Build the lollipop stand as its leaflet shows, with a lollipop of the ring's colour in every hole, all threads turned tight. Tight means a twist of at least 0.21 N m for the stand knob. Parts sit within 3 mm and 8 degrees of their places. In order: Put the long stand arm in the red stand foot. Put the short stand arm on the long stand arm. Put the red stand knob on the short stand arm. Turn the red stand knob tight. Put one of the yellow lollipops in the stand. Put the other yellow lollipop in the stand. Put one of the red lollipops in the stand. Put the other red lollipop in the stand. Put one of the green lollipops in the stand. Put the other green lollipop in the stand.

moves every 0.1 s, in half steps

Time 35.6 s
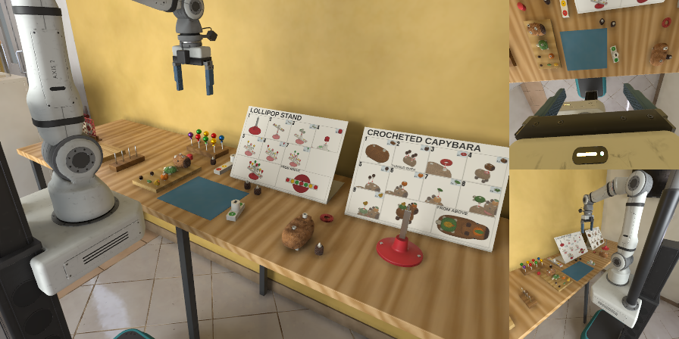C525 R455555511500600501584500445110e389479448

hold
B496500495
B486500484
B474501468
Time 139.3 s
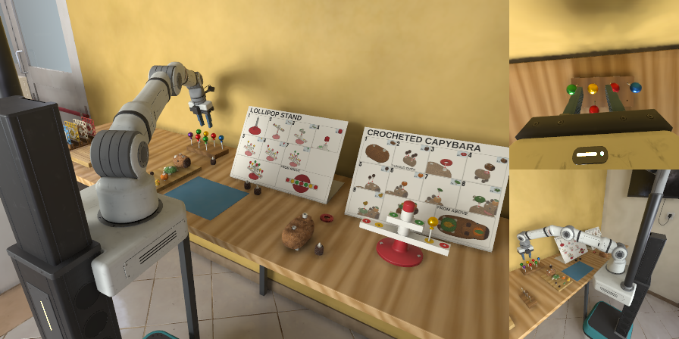C525 R441626647515596523583500444042e426553543

hold
R501500501
hold
R499512501500504500500
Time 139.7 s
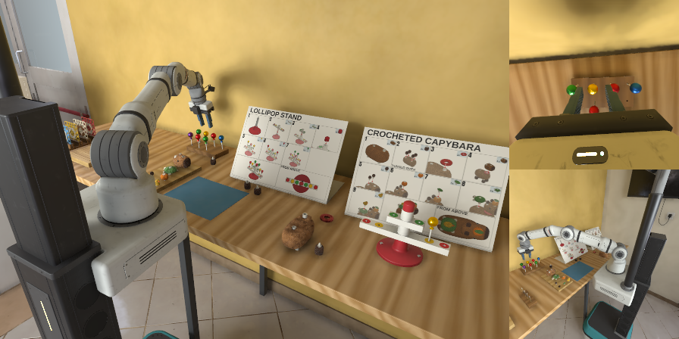C525 R441626648515596523583500444042e426553543

R496536501499512499500
R494552503499514499500
R496554501
R499538499
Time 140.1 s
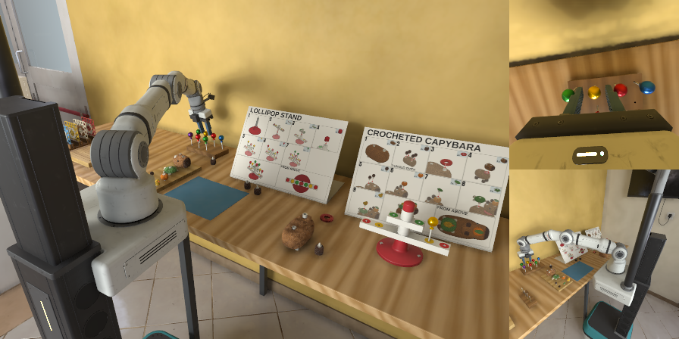C525 R440637648517596521578499438042e425561544

hold
R500502500
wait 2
R500500500500500500460
R500500500500500500460
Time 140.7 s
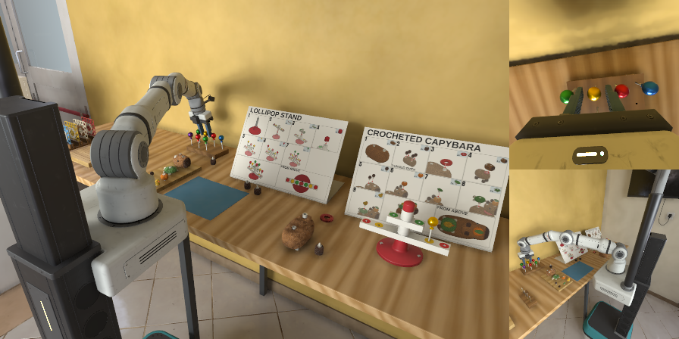C525 R440638648517596521578500438042e425562545

R500500500500500500460
hold
hold
hold
hold
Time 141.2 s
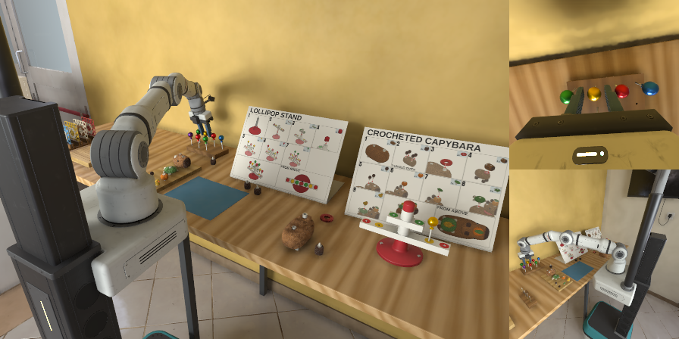C525 R440638648517596521578500438038e425562545

R500498500500500500466
hold
hold
hold
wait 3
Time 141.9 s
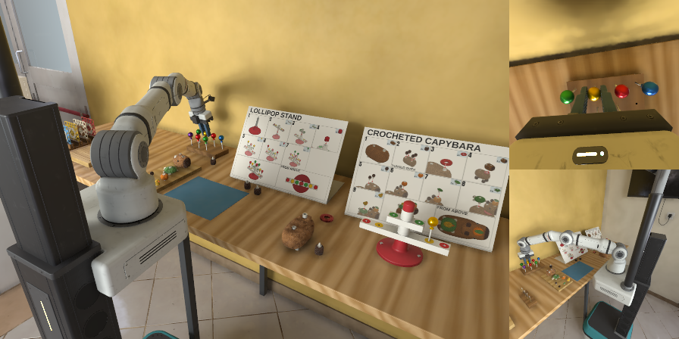C525 R441638648517596521578499438024e425562545

R499474499
R500444497
R503416494
R509406486
